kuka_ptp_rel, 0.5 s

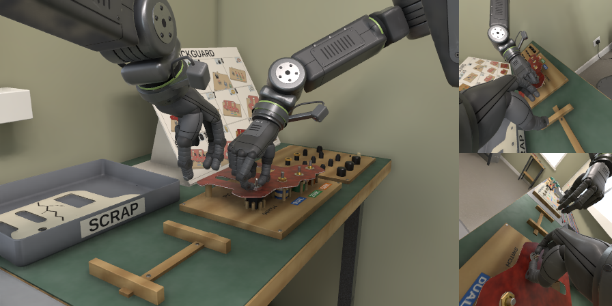R joints 81 21 -113 89 119 -35 -60, 433 40 30, -2 5 -100, -25 97 5, 6, tips 14 26 90, 15 52 90, 6 36 59, -8 34 52, -18 33 48. L joints 82 73 -104 129 83 -38 -14, 383 178 108, 0 0 -100, -38 92 0, 40, tips 13 -13 104, 20 -66 105, 6 -65 105, -8 -34 56, -18 -33 50. Torso joints 797. Base. Camera -68 461 273, 78 -57 -26, -59 -81 1

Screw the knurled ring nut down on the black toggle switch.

R: PTP_REL {A1 1.38, A2 -0.38, A3 -2.66, A4 1.27, A5 -4.49, A6 4.03, A7 8.09}
R: GRIP(8.5)
R: SET_thumb({thumb_x -1.1, thumb_y -8.7, thumb_z 4.0})
R: SET_index({index_x -1.1, index_y 8.8, index_z 3.4})
R: SET_middle({middle_x 0.0, middle_y 0.0, middle_z 1.7})
R: SET_little({little_x 0.3, little_y 0.3, little_z -0.2})
L: PTP_REL {A1 -0.23, A2 -0.43, A3 -0.14, A4 -0.22, A5 -0.55, A6 0.19, A7 0.43}
L: GRIP(39.4)
SET_torso({t1 2.3})
